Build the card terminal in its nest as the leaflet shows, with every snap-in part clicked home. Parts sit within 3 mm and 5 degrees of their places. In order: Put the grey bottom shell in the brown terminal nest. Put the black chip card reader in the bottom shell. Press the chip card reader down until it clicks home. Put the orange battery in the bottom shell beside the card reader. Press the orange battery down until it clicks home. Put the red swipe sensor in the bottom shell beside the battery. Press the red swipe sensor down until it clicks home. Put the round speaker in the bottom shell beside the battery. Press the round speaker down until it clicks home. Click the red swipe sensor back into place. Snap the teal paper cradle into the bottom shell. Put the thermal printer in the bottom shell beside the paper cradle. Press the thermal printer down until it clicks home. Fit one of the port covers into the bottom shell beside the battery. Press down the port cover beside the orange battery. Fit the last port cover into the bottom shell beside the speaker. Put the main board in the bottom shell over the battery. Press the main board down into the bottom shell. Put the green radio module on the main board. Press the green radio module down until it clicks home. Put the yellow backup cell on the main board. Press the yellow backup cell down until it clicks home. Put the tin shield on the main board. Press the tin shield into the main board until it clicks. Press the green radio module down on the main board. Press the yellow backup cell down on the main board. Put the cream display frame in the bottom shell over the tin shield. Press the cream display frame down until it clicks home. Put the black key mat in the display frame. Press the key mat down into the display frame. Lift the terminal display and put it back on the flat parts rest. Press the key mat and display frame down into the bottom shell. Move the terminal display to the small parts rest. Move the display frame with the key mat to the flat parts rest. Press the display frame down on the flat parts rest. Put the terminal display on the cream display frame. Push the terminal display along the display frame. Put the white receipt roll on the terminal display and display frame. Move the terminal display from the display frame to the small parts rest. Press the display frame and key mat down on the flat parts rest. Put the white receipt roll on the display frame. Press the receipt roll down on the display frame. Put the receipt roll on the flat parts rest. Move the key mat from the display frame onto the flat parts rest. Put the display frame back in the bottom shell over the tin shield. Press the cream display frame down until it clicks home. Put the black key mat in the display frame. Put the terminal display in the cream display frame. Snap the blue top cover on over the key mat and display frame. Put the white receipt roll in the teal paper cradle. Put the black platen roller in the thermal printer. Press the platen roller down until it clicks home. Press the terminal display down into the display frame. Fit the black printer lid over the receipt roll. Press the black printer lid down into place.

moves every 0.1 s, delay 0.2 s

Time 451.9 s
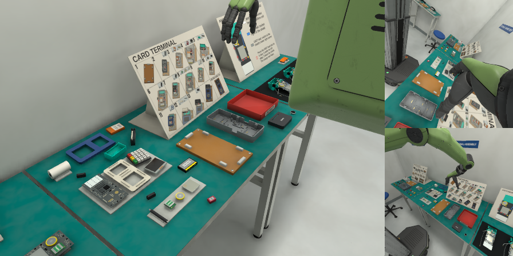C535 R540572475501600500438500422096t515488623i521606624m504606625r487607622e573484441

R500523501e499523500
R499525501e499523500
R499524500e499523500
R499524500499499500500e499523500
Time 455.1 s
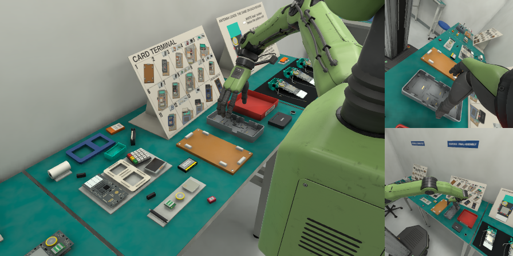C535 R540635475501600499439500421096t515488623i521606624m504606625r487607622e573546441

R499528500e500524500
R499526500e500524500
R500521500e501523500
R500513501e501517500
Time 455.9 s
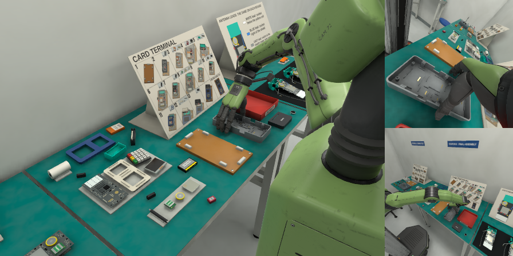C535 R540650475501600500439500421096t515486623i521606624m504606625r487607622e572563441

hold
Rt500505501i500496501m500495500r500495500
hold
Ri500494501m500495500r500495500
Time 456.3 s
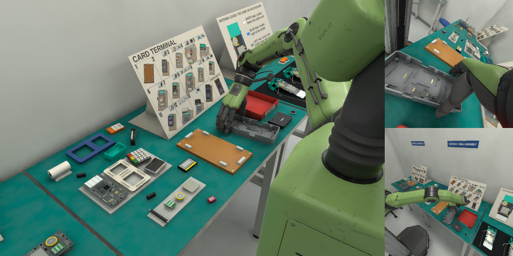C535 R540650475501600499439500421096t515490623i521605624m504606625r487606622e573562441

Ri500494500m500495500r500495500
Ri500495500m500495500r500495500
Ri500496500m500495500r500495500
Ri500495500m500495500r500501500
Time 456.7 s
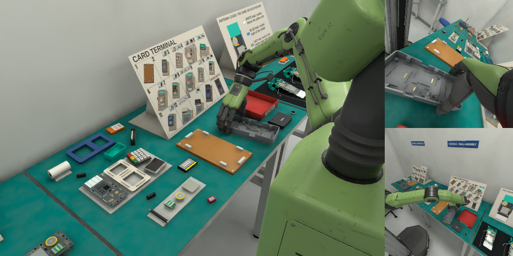C535 R540650475501600499439500421089t515493624i521597626m504599625r488599622e573563441

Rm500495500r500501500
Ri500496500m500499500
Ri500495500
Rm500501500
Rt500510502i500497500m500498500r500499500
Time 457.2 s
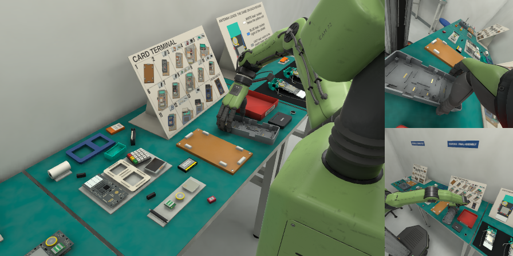C535 R540650475501600499439500421085t516492624i521590625m504594625r487598622e573563441

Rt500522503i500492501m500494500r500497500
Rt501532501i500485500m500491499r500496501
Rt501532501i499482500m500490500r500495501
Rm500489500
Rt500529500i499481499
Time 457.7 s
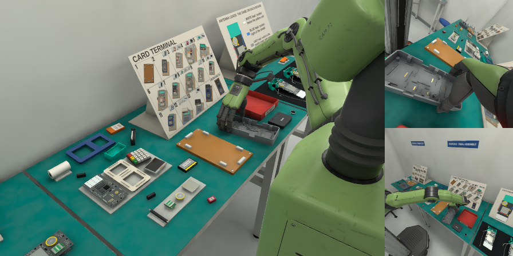C535 R540650475501600499439500421080t516497625i521591626m504594625r487597622e573563441

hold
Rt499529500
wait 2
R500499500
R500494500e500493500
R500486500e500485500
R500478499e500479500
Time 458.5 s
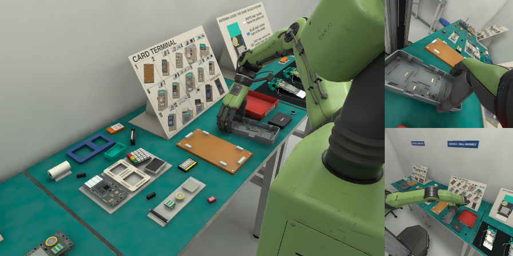C535 R540650475500600499439500421080t516497625i520590625m504593626r487596622e573563441

R500476499e500477500
R500478499e500477500
R500486499
R500494499
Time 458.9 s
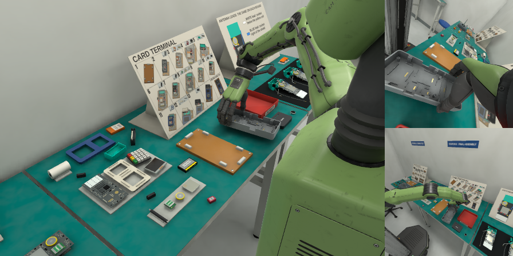C535 R540642475500600499439500421080t516497625i520590625m504593626r487596622e573555441

Rt498530501i500482500r501497500
hold
hold
hold
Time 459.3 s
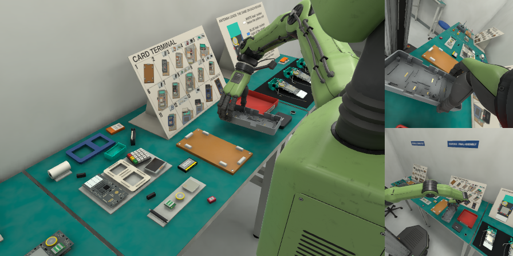C535 R540638475500600499439499421080t516497625i521590625m504593626r487597622e573552441

R492496496500501500500
R483493492500502500500
R473488487500503500500
R468484483500504500500
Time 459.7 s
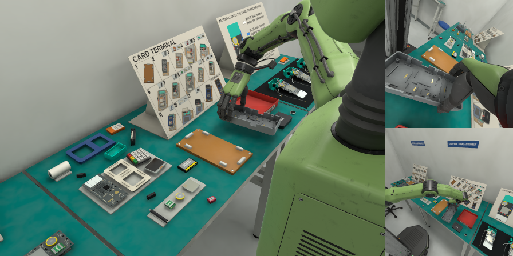C535 R539638474500600499438499421080t515496625i521590626m504594626r488597622e573551441

R466481480500505500500
R468481478500505500500
R470481476499504500500t501530500r500496500
R472481474499504500500
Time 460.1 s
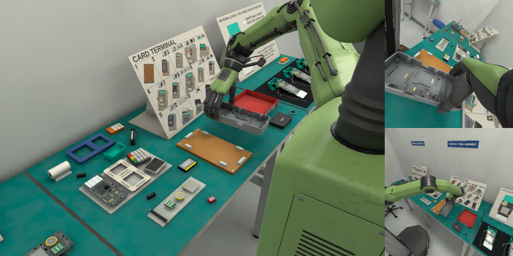C535 R527632468500600499434499425080t515496625i521590626m504594626r488597622e570544439

R473480472499505500500
R475478472500505500500r500495501
R481482475500504500500
R488487481500503500500
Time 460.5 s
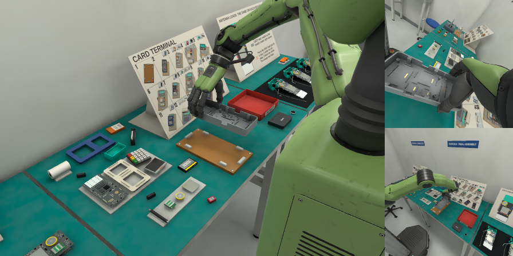C535 R515624457501600498429499429080t515497625i521590626m504594626r488597621e569535436

R494493490
R499498497500501500500
hold
hold
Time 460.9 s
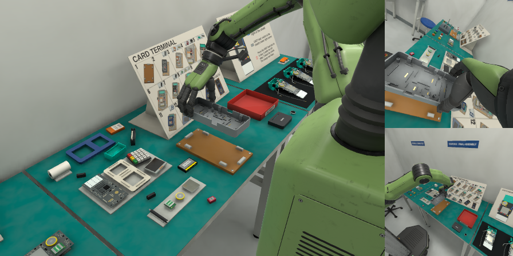C535 R509619449501600498426499432080t515497625i521590626m504593626r487596622e568529433

R501500499500500500500e500498501
R500504499e499502501
R500511499e499510500
R500520500e499519500
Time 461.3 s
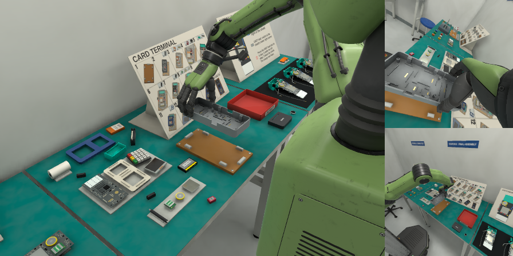C535 R509619449501600498426499433080t515497625i521590626m504593626r487596622e569529433

R500526501e499523501
R500528500e499525501
R499525500e499524500
R499523500e499523500
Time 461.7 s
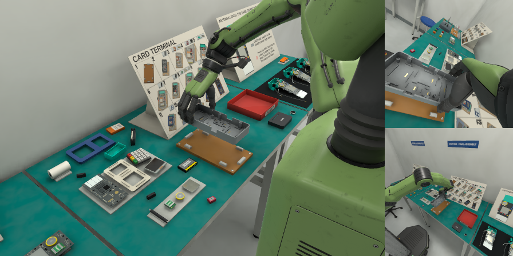C535 R509626449501600498426500433080t515497625i521590626m504593626r487596622e568536434

R499523500e499523500
R499521500e500522500
R499514500e500518499
R500506500
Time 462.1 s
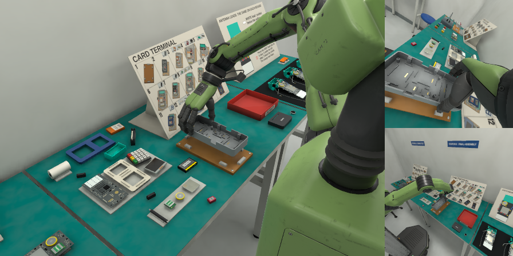C535 R509637449501600498426500433080t515497625i521590626m504593626r487596622e568546434

hold
R500499499
hold
hold
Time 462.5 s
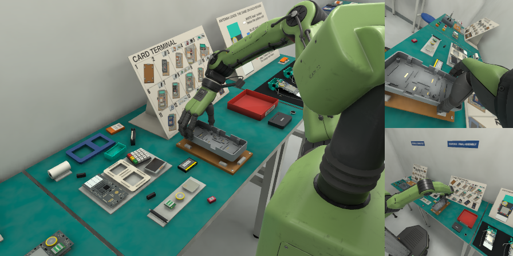C535 R509641449501600498426499433080t515497625i521590626m504593626r487596622e569551433

R500495501
R500490501499499499500
R500491501
hold
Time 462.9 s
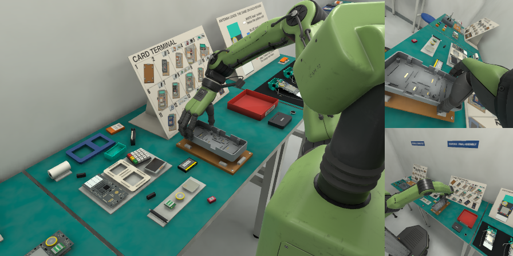C535 R509640449501600497426499433080t515497625i521590626m504593626r487596622e569551433

hold
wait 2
R500501499
hold
R500502500
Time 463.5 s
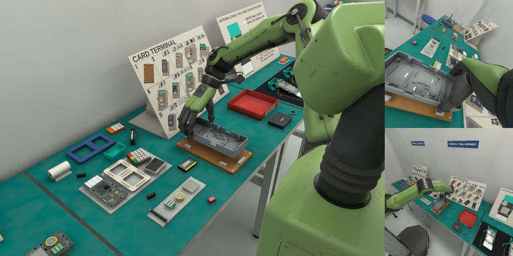C535 R509638449502600497427499432080t515497625i521590626m504593626r487596622e568550433

R500502500
R500503500e501504500
R500503500
R500503500
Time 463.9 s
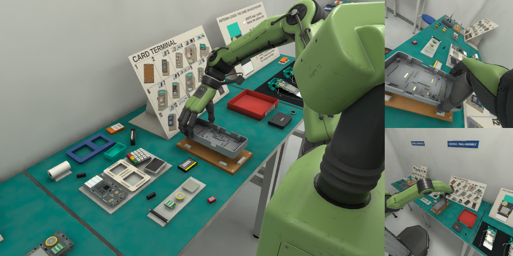C535 R509639449502600497427499432080t515497625i521590626m504593626r487596622e568550433

R500503500e501504500
R500505499
R500505500e501506500
R500504500
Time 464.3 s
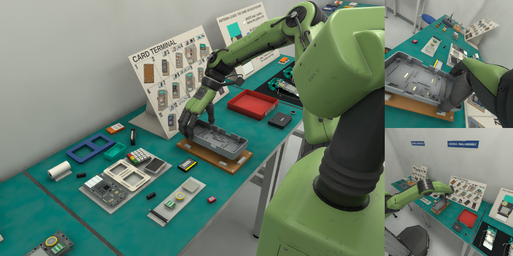C535 R509640449502600497427499432080t515497625i521590626m504593626r487596622e568552433

R500505499e501506500
R499505499e500506499
R499505500
R500504500t500529501m501490500r499496500e500505500
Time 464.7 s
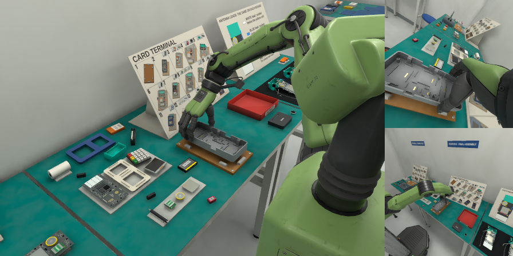C535 R509642449502600497427499432080t515497625i521590626m504593626r487596622e568554433

R500504500
R500505499e501506500
R500504500
R500504500e501506500
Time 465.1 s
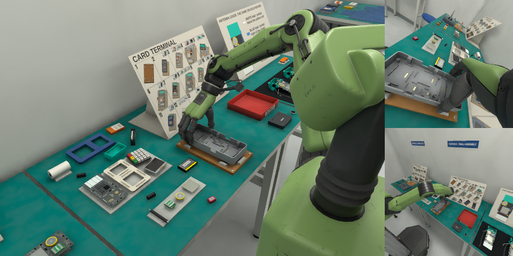C535 R509644449502600497427499432080t515496625i521590626m504593626r487596622e568556433

R500503500
R500504500
R500503500e500503500
hold
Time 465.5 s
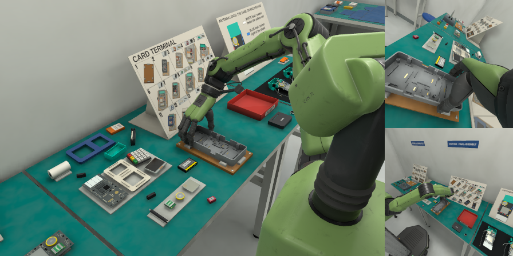C535 R509646449502600497427499432080t515496625i521590626m504593626r487596622e568558433

R500502500
hold
Rm501490499r501495501
hold
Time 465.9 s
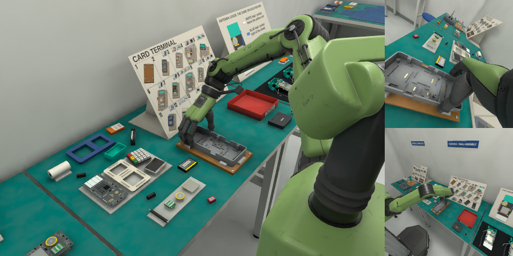C535 R509647449502600497427499432080t515496625i521590626m504593626r487596621e569559433

hold
R500502500t500517502i500489500m500494500r500497500
Rt500503500i500498500m500499500r500499500
Rt500499500i500501500m500501500r500501500
Rt500498500i500502500m500503500r500503500
Rt500497500i500503500m500504500r500504500
Rt500495499i500508500m500509500r500506500
Rt500495499i500508500m500511501r500505500
Rt500498500m500510501
Ri500504499m500502500
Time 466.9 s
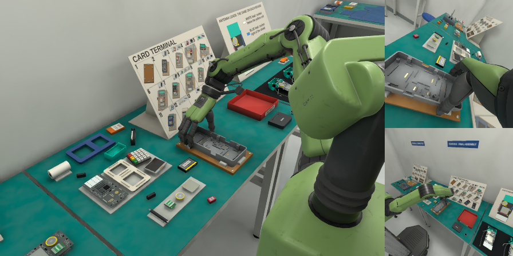C535 R509647449501600497427499432091t515491624i521596626m504598625r487601622e569559433

Rr500501500
hold
Rm500499500
hold
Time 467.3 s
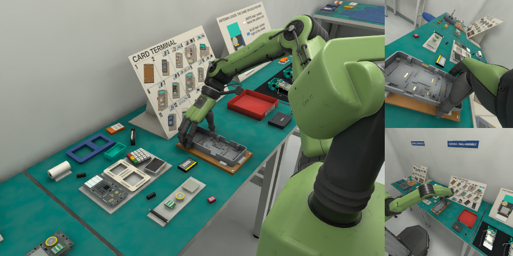C535 R509647449502600497427499432096t515489623i521603625m504605625r487604622e568559433

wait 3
R500499500
R500497499
R500496499
R500496500e501496500
R500496500
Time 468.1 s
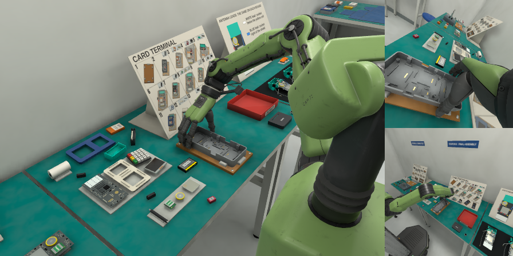C535 R509647449502600496427499432096t515489623i521604625m504604625r487605622e568559433

R500495500e500494500
R500495499
R500495500e501494500
R500496500
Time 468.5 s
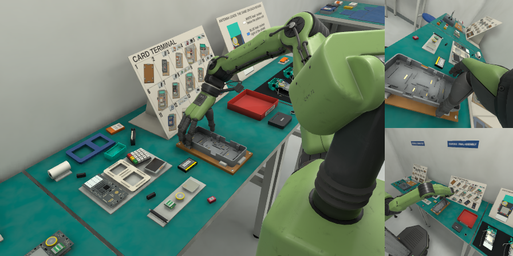C535 R509645449502600497427499432096t515489623i521604625m504604625r487605622e568557433

R500496500e501495500
R500497499
R500497500
R500498500
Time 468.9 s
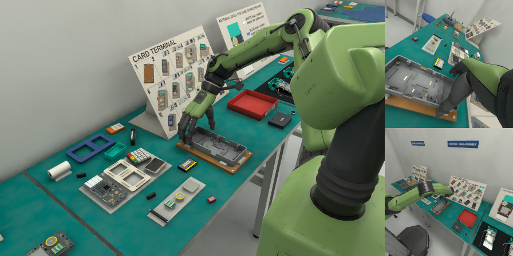C535 R509643449502600497427499432096t515489623i521604625m504604625r487605622e568555433

hold
hold
hold
R500498500e500497501
R500493500e500491501
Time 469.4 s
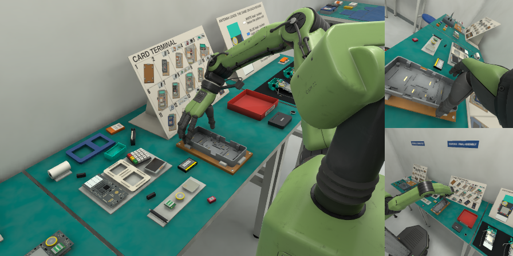C535 R509642449502600497427499432096t515489623i521604625m504604625r487605622e568555433

R500485499e501484500
R500477499e501479500
R500474499e501476499
R500475500e501477500
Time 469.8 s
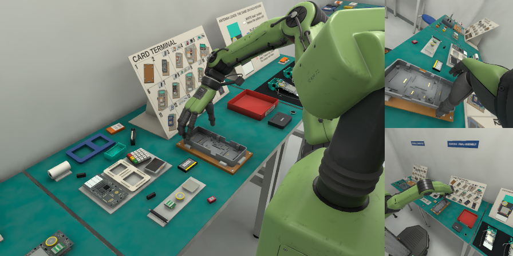C535 R509638449502600497427499432096t515489623i521604625m504604625r487605622e568551433

R500481500e500480501
R500490500
hold
hold
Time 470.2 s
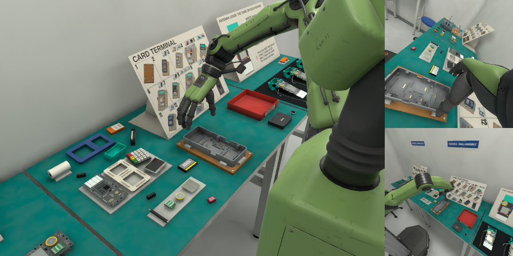C535 R509629449502600497427499432096t515489623i521604625m504604625r487605622e568542433

hold
hold
Re501498501
R500498500
R500495500e501494501
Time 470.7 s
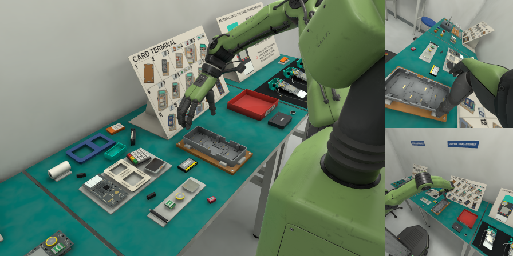C535 R509629449502600497427499432096t515489623i521604625m504604625r487605622e568541433

R500490500e501490500
R500485500e501485500
R500482499e501482500
R500478499e501479500
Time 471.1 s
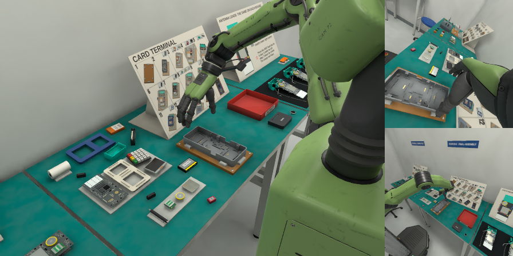C535 R509627449502600497427499432096t515489623i521604625m504604625r487605622e568539433

R500474500e501477499
R500473500e501476499
R500474500e501476500
R500475499e501477500
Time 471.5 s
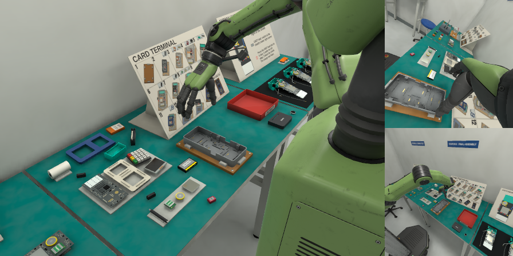C535 R509618449502600496427499432096t515489623i521604625m504604625r487605622e568530433

R500477500e501477500
R501478500e500478500
R501476500e501477500
R500475499e501476500
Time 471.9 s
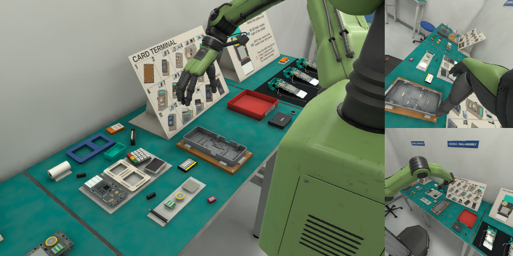C535 R509607449502600496427499432096t515489623i521604625m504604625r487605622e568520433

R500475499e501476500
R500476499e500477500
R500476500e500477500
R500476500e500477500
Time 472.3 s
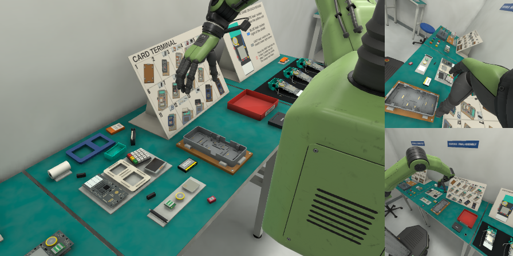C535 R509597449502600496427499432096t515489623i521604625m504604625r487605622e569510433

R501477500e501477500
R501477499e501477500
R500476499e501477500
R500476500e500477500
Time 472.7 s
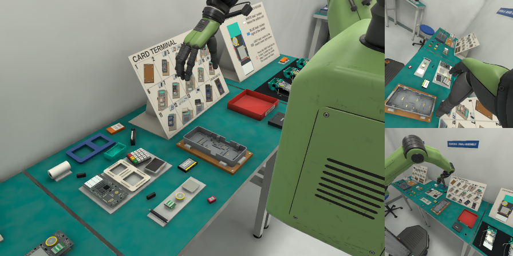C535 R509587449502600496427499432096t515489623i521604625m504604625r487605622e568500433

R500476500e500477500
R500475500e501477500
R500476499e501477500
R500476499e501477500
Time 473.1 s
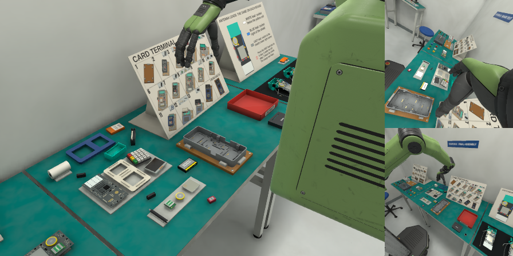C535 R509577449502600496427499432096t515489623i521604625m504604625r487605622e568490433

R501476499e501477500
R501478500e500478500
R500481500e500479501
R500486500e500483501
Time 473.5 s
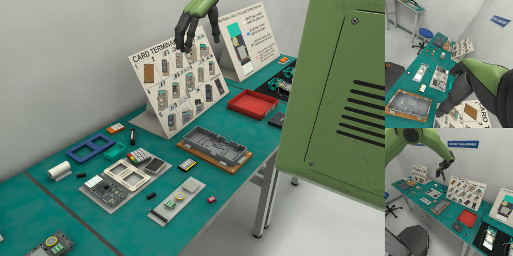C535 R509567449502600496427499432096t515489623i521604625m504604625r487605622e568480433

R500490500
Re501495500
hold
hold
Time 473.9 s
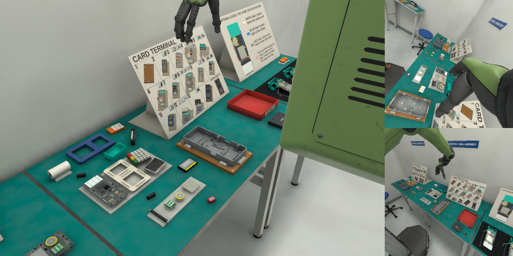C535 R509561449502600497427499432096t515489623i521604625m504604625r487605622e568473433

hold
hold
B500500501
B500500505
B500500512
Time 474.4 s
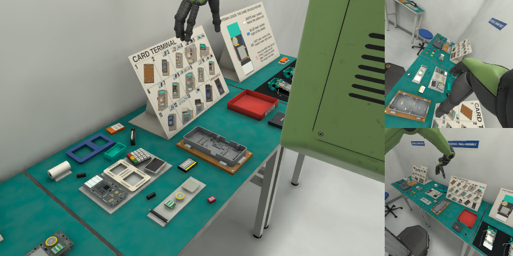C535 R509561449502600497427499432096t515489623i521604625m504604625r487605622e568473433

B500500520
R499499499 B500500528
B500500535
B500500542
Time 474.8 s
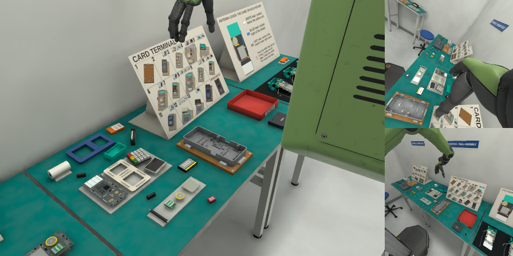C535 R504561447502600497429499429096t515489623i521604625m504604625r487605622e565473433

R499500499 B500500548
B500500555
B501500561
B501500566
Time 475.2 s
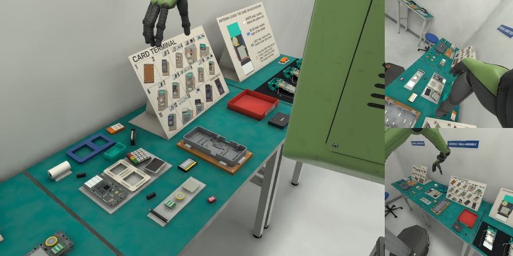C535 R488561439503600497439499421096t515489623i521604625m504604625r487605622e551473433

R499500499 B501500571
B500500576
B500500579
R500499499500499501500 B501500582
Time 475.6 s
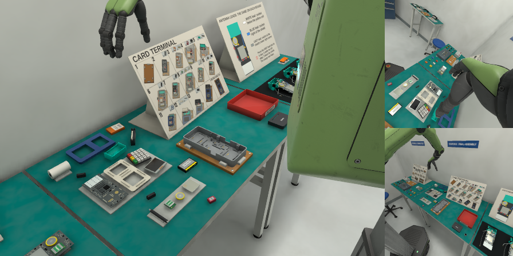C535 R464561422503600498455499411096t515489623i521604625m504604625r487605622e528473429

B501500584
R499499499500500500500 B501500586
B501500588
B501500589
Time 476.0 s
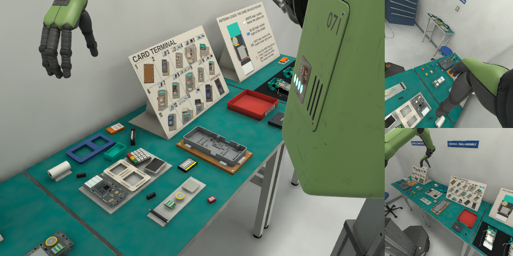C535 R441561396503600498479499402096t515489623i521604625m504604625r487605622e503473419

B500500589
B500500587
R501500500 B501500585
B501499583
